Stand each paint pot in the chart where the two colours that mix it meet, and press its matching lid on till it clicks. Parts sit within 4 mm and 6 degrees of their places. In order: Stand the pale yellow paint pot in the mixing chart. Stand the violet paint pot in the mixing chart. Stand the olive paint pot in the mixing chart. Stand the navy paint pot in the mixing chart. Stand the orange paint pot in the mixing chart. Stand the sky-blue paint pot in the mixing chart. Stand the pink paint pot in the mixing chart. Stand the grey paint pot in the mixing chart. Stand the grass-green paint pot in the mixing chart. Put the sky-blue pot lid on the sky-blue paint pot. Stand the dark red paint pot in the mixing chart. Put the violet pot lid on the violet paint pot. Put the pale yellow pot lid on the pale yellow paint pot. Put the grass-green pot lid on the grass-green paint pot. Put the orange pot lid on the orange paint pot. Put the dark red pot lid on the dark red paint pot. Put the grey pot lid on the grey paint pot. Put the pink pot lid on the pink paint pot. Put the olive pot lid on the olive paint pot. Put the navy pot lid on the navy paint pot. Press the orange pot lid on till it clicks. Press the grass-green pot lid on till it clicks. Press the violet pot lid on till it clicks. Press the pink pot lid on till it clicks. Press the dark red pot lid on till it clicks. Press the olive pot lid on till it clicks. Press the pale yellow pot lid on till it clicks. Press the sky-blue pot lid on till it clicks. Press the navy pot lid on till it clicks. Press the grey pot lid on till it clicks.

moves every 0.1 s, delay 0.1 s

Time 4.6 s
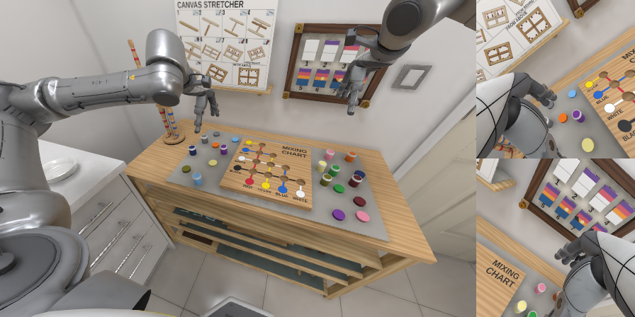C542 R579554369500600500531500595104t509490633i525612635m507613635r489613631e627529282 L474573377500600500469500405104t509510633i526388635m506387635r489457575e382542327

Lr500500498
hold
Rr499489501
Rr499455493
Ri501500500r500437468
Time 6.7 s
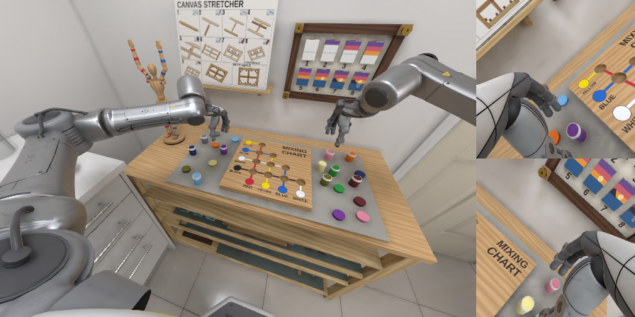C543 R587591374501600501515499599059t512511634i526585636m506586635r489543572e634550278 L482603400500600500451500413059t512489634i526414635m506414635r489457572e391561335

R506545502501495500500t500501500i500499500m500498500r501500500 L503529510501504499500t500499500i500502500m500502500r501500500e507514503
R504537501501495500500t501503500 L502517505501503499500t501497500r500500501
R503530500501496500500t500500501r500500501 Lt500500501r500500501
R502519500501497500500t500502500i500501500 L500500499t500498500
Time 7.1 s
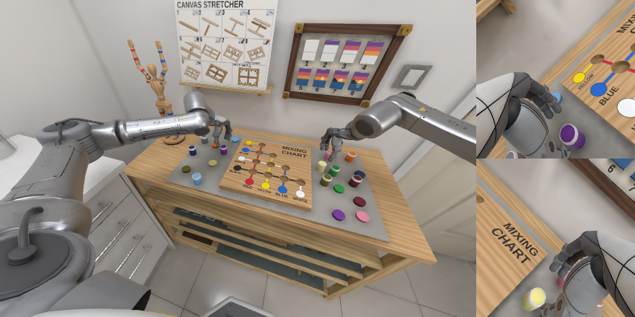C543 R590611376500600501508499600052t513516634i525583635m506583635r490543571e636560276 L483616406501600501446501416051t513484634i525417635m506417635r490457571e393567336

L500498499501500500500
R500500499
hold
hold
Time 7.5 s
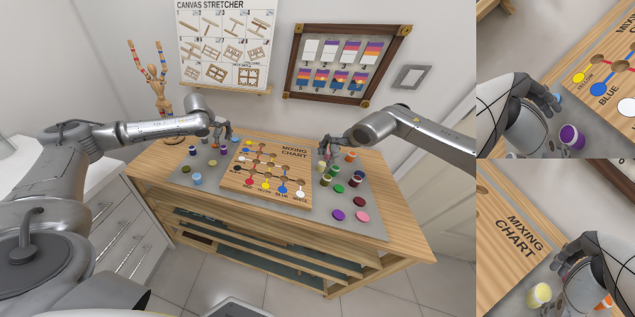C543 R590616376500600502505498600051t513518634i525584636m506584635r489543571e636563276 L483616406501600502445502416050t513482634i526416635m506416635r489457572e393568336

hold
L500499498
R500497498 L499498498
L499498498
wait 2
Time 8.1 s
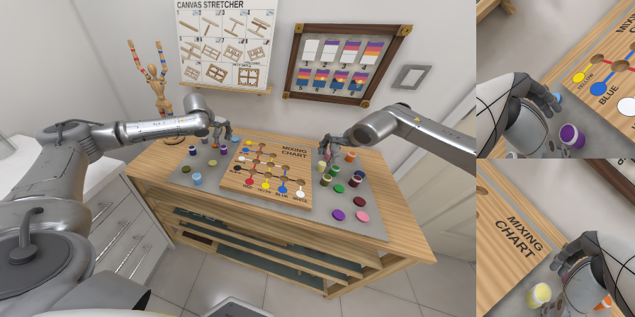C543 R590615376500600502505498600051t513518634i525584636m506584635r489543571e636563276 L483616406501600502445502416050t513482634i526416636m506416635r489457572e393568336

R500501499i500499500
R499511498t501504500i500496500m500496500
R499520497t501505500i500495500m500495500
R500522497i500495500m500495500
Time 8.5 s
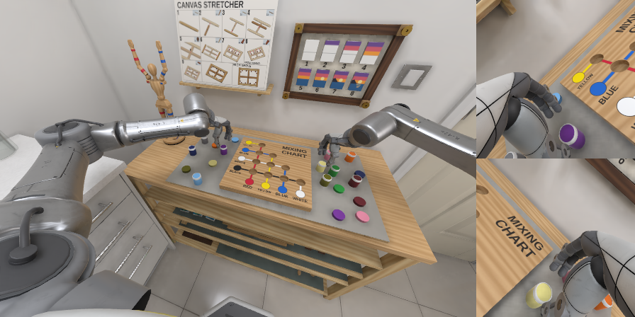C543 R590617376500600502505498600049t513518634i525583636m506583635r489543571e636564276 L483616406501600502445502416050t513482634i526416635m506416635r489457572e393568336

R500518498t501504500i500495500m500495500
R500510498t501504500i500495500m500495500
Ri500495500m500495500
Rt501504500i500495500m500495500
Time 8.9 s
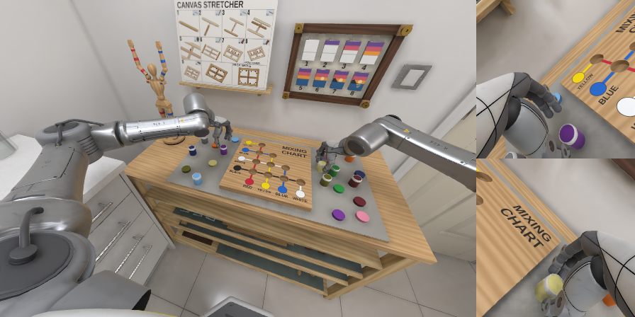C543 R590625376500600502505498600036t514524634i525576636m506576635r489543571e636567275 L483616406501600502445502416050t513482634i526416636m506416635r489457572e393568336

Rt501504500i500495500m500495500
R500499499i500494500m500495500
Rt500502499i500498499m500499499
Rt501507499i499498499m500498499r500500498
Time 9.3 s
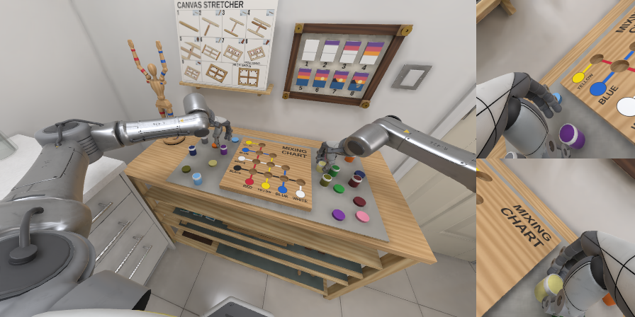C543 R590625376500600502505498600029t515526634i526571636m506571636r489543571e636567275 L483616406501600502445502416050t513482634i526416636m506416635r489457572e393568336

Rt501512497i499496498m500497498r500500497
Rt501512497m500496498r500500497
Rt501512497i499494498m500494498r500500497
R500497499t501511498i499493499r500500497
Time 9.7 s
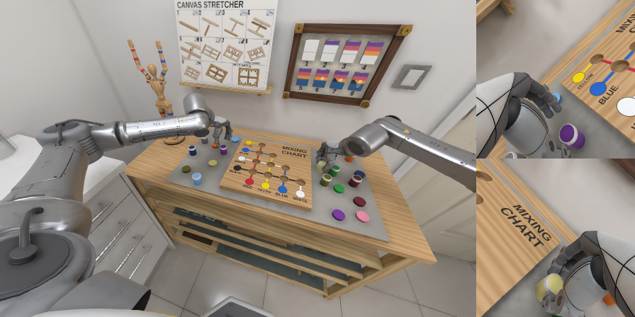C543 R590625376500600502505498600028t515528634i525572635m506571635r489543569e636567275 L483616406501600502445502416050t513482634i526416635m506416635r489457572e393568336

R500489499t501511498r500500497
R500479499t501511498r500500497
R499467499500498500500t501511497r500501497
R495460499500496500500t501512497r500501497
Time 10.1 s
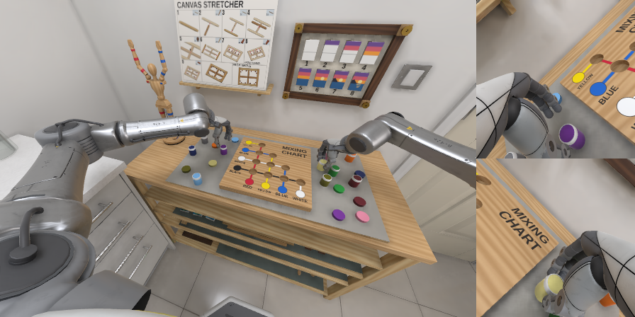C543 R590621376500600502505498600028t515527634i525571636m506571635r489543565e636565275 L483616406501600502445502416050t513482634i526416635m506416635r489457572e393568336

R483460500500495500500t501512497
R468466501500494500500t501512497r500501498
R455478501500494500500t501512497e483496522
R449490501500495500500t500511497r500501499
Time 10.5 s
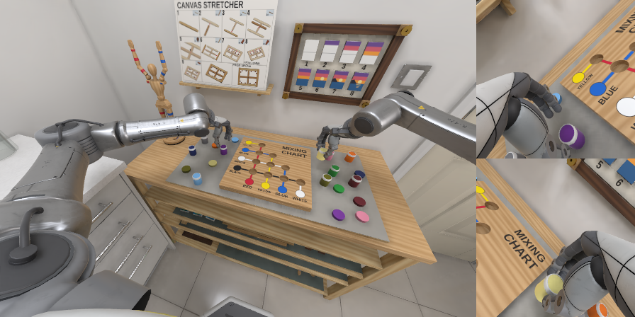C542 R583606376500600502498498600027t515527634i525571636m506571635r489545562e634558279 L483616406501600502445502416050t513482634i526416635m506416635r489457572e392568336

R447497502500495500500t500511498r500502499
R446498502500494500500t500511498
R446499501500494500500t500512498
R447499501500495500500t500512497
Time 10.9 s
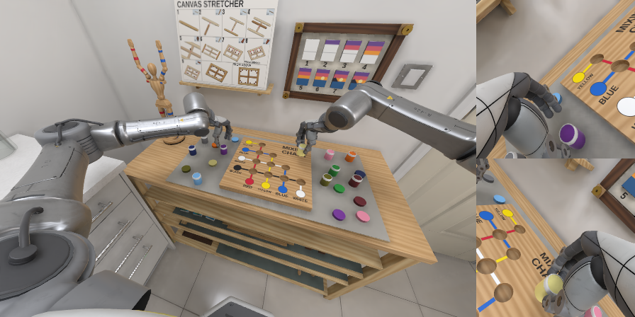C543 R561603377500600502490498600028t515527634i525571636m506571635r489547560e625557289 L483615406501600502445502416050t513482634i526416635m506416635r489457572e393567336

R451502501500495501500t500512497
R458506500501495501500t500512497
R472512500501495500500t500512497
R484514499t500512497
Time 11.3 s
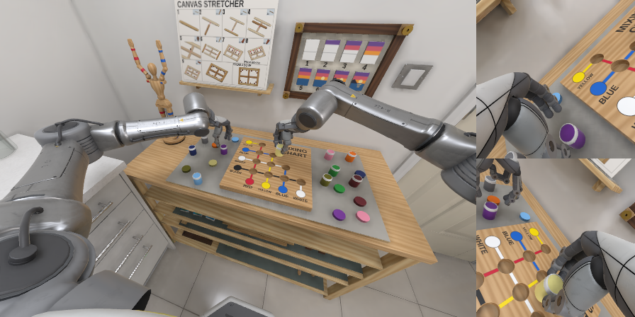C543 R541604378500600502483498599027t515527634i525571636m506571635r489547560e614558298 L483615406501600502445502416050t513482634i526416635m506416635r489457572e393567336

R494510499500498501500t500512497
Rt500512497
Rt500512497
Rt500512497
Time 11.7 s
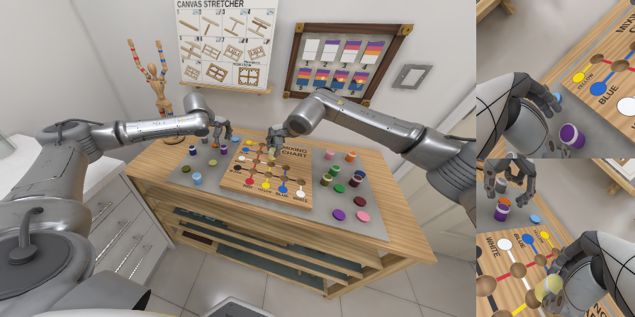C543 R536609379499600502479498598027t515527634i525571636m506571635r489547560e612560300 L483615406501600502445502416050t513482634i526416635m506416635r489457572e393567336

Rt500512497
Rt500512497
Rt500512497
R501499498t500512497
Rt500511497
Rt500511497
Rt500512498m500495499
Rt500512498
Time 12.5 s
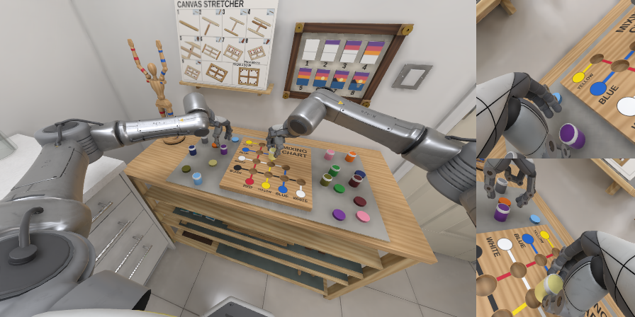C543 R536609378499600502479498598028t515527634i525571636m506571635r489547560e612560300 L483615406501600502445502416050t513482634i526416635m506416635r489457572e393568336

R501505499t500512498 L501505499t501497500i500504500m500503500
R501516499t500512497m500495498 L501515498t501495500i500505500m500505500
R501523499t500512497 L500521498i500505500
R500522499t500512497 L500520499t501496500i500505500m500505500
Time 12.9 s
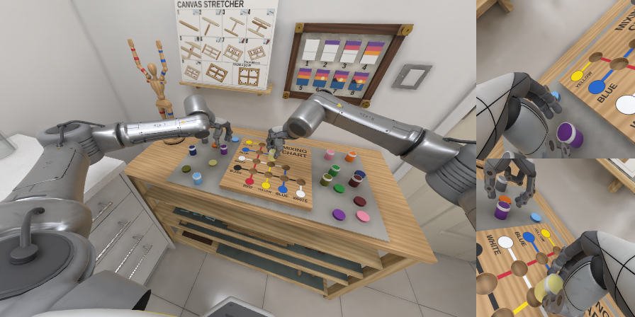C543 R536612379499600502479498598028t515527634i525571636m507571636r489547560e612562300 L483618406501600502445502416045t514480634i526419636m506419635r489457572e393569336

R500518499t500511497e497514500 L500513499t501496500i500505500m500505500
R500513499t500511497e497513500 L501505498i500505500m500505500
R501509498t500511497 Lt501496500i500505500m501505500
R501507498t500512498 Lt501496500i500505500m501505500
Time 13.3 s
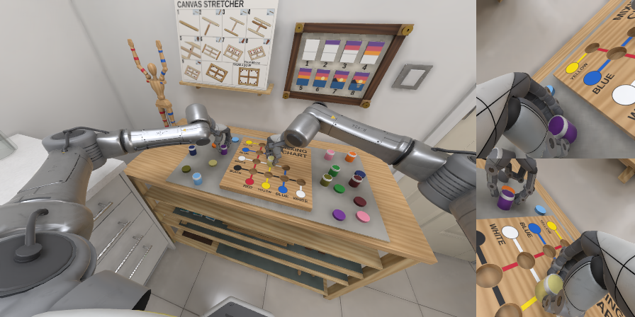C543 R536620379499600502479498598028t515527634i525571636m507571635r489547560e611567299 L483625405501600502445502416034t514475634i526426636m506425635r489457572e393573335

Rt500512498 L500499499t501496500i500506500m500505500
R500501499t500511498 Lt500498499i500501499m500501499
Rt500512497 Lt501493499i499502499m500502499r500500498
Rt500512497 Lt501488497i499504498m500504498r500500497
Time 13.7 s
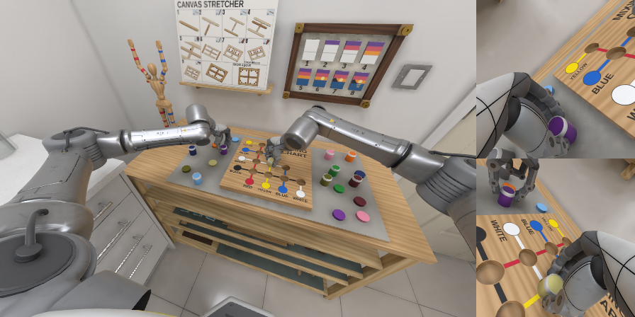C543 R536622379499600502479498598028t515527634i525571636m507571635r489547560e611569299 L483625406501600502445502416029t514474634i526429636m507429636r489457572e393573335

Rt500512497 Lt501488498i499505499r500500497
Rt500511497 Lt501489498i499507499m499506498r500500497
Rt500511497 Lt501489498r500500497
Rt500506499i500497499m500498499 L501493499t501489497r500500497
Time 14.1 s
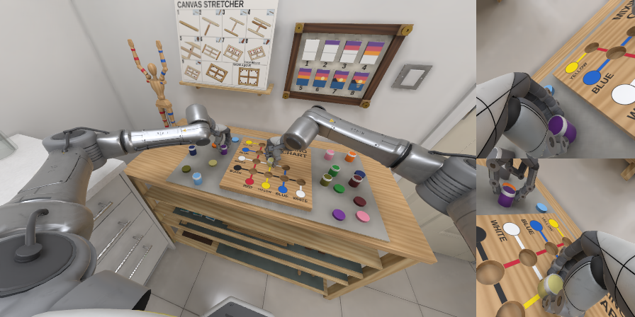C543 R536622379499600502479498598028t515527634i525571636m507571635r489547560e611569299 L483625406501600502445502416028t515472634i526429636m507428635r489457568e393573335

R501499499500501500500t500500501i500500501m500500501 L501484499t501489497r500500497
Rt500499500i500501500m500501500 L501472499500501500500t501489497r500499497
R501499498500501500500m500501500 L502462498500504500500t501489497r500499497
Rt500500499i500501499 L510458497500506500500t500489498r500499497
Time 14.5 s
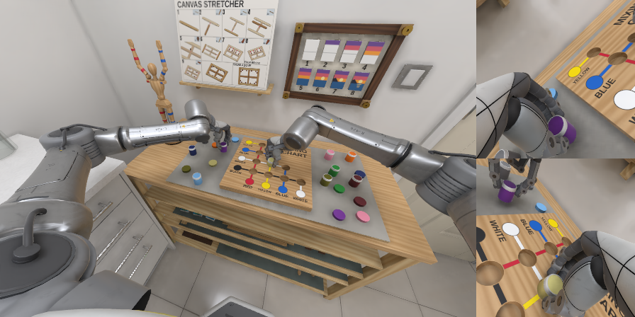C543 R536622379499600502480498598030t514525634i526571636m507571636r489547560e611569299 L483619405501600502445502417027t515473634i525429636m506429635r489456564e393570335

Rt500499500i500502500m500502500 L525462495500506500500t500489498r500499498
R500494499t499495500i500506500m500506500 L540472493500506500500t500489498e528491518
R500485499t499493500i500510500m500510500r500498505 L549484492500506501500t500488497r500498499e535497520
R503475498501501500500t499492500i500510500m500510500 L553494491500507500500t500488497e539501520
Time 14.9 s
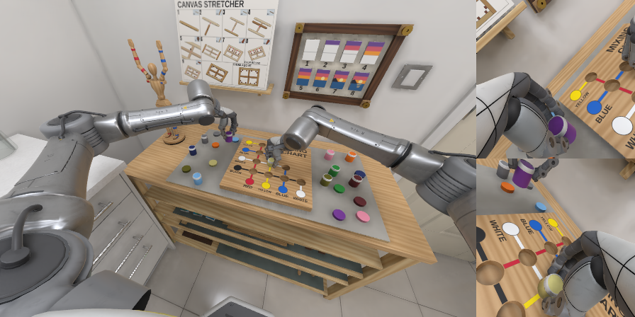C543 R536622379499600502481498598035t514524634i526575636m507574636r489547560e611568299 L493604404502600502438502422027t515473634i525430636m506429635r489455561e398563340

R508468495500503500500t499496500r500499506 L554498490500507500500t500488497
R520469491500505500500t500499500r500499506 L551499490501506500500t500489498
R534480484500505500500r500499505 L547503491501506500500t500489498
R544490480500505500500r500499504 L537508493500506499500t500489498
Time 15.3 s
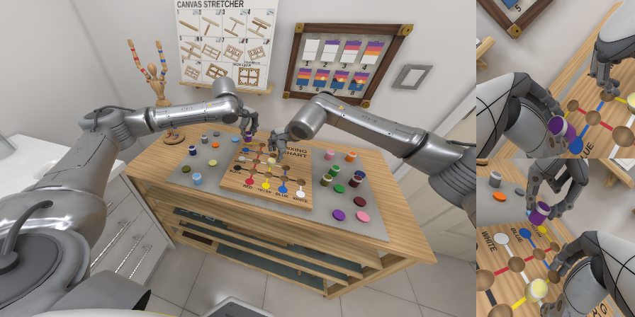C543 R540610377499600502485498599051t513517634i526584636m507584636r489545567e615562298 L515603400501600501431502428027t515473634i525429636m506429635r489453560e415564347

R548496479500505500500 L524514495500505499500t500488497
R547499479499505500500 L511513497t500488497
R546499479499505500500 L503507498501501500500t500488497
R547499479500505499500e526501468 Lt500489498
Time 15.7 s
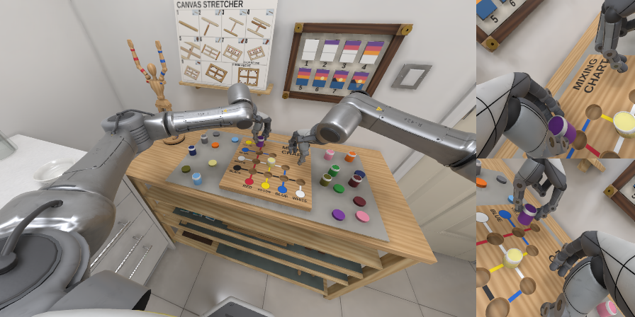C543 R559608369499600503492497600051t513517634i526584636m507584636r489544571e628559286 L525608399501600501426502433027t515473634i525429636m506429635r489453560e423568349

R547500480500505499500 Lt500489498m500504499
R544503481499505500500 Lt499489498
R539508482499505500500 Lt499488497
R529514487500505500500 Lt499489497
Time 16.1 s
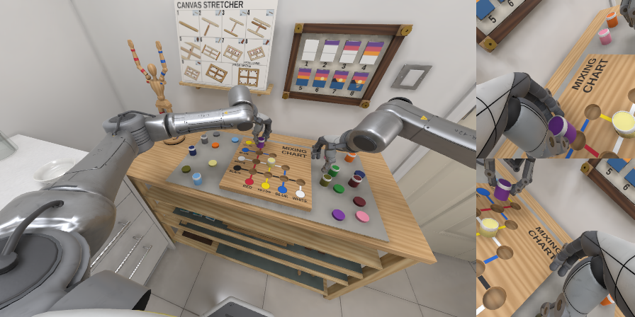C542 R578609360500600503499497600051t513517634i526584636m507584636r489544571e639559271 L526609399501600502426502433027t515473634i525429636m506429635r489453560e423569349

R517518492500504500500 Lt499489497
R507515496 Lt499489497
R501507499 Lt499489497
R499501499500501499500 Lt499489498
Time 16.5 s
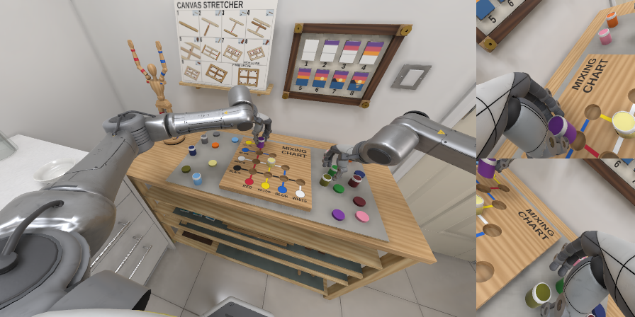C542 R587615357500600502505498600051t513517634i526584636m507584636r489544571e643561264 L526609399501600502426502433027t515473634i525429636m506429635r489453560e423569349

Lt499489498
Lt499489498
Lt499489497
Lt499489497
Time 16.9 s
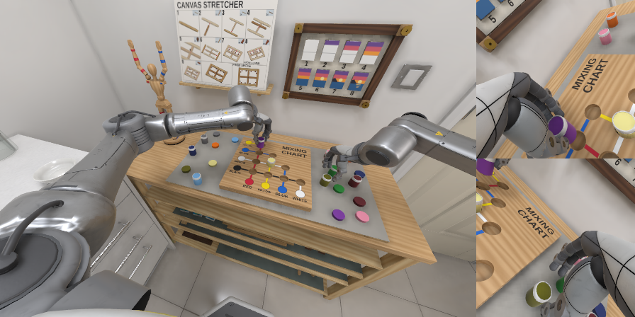C543 R587616356500600502506498600051t513517634i526584636m507584636r489544571e643561264 L526609399501600502426502433027t515473634i525429636m506429635r489453560e423569349

Lt499489497
R498499500 Lt499489498
Lt499489498
Lt498489498
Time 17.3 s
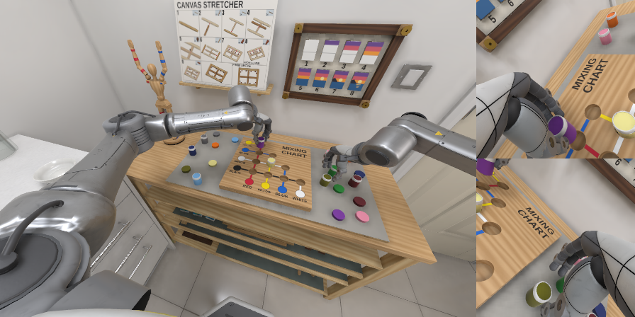C543 R587616357500600502506498600051t513517634i526584636m507584636r489544571e643561264 L526609399501600502426502433027t515473634i525429636m506429635r489453560e423569349

Lt498489497
Lt498489497
R499501499t500501501i500498500m500498500 L500501499t498489497
R499510498t501505501i500494500m500495500 L500510500t498489498
